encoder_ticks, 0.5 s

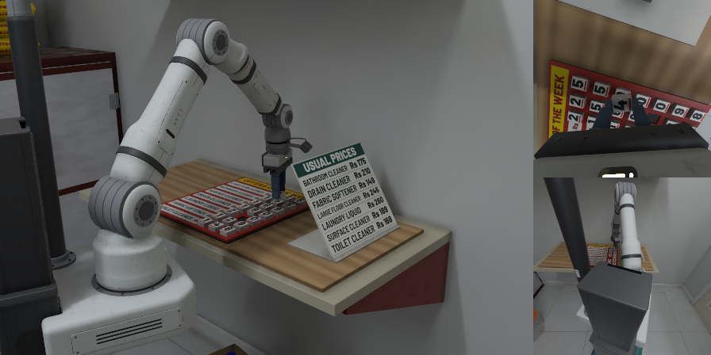R joints -30 36 97 0 47 79, 552 279 953, 1 0 -100, -75 -66 -1, 33. Torso joints 526. Base. Camera -151 -1084 1501, 42 85 -31, 90 -44 -1
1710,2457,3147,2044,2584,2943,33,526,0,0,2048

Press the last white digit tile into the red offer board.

1632,2387,3322,2046,2481,3238,24,526,0,0,2048
